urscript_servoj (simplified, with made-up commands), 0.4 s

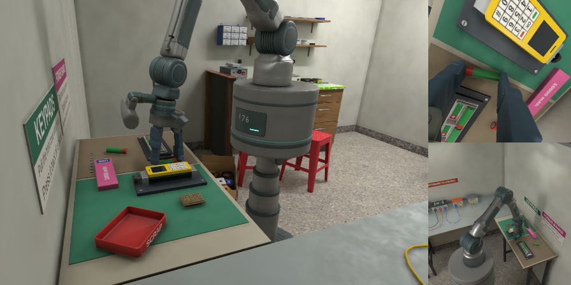R joints 0 49 108 -7 12 105, 589 -2 25, 18 -3 -98, 97 -14 18, 63. Torso joints 263. Base. Camera 1015 619 351, -69 -64 -34, -69 72 3
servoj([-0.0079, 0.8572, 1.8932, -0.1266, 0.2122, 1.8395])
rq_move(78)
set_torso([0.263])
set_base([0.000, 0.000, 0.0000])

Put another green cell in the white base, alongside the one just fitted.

servoj([0.0359, 0.7557, 1.9559, 0.0514, 0.2414, 1.4761])
rq_move(96)
